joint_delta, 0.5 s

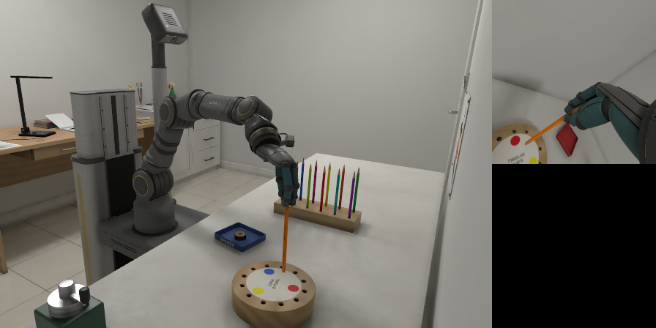R joints -3 21 -19 70 -26 40 39, 619 -168 1004, 26 -22 -94, 74 -58 34, 0, tips 13 34 104, 20 46 105, 5 46 105. Torso joints 356. Base. Camera 891 -728 1252, -52 80 -28, 83 55 3

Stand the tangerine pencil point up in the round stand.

R599627524343592526425499t500503499i500497500m500499500 B500500500
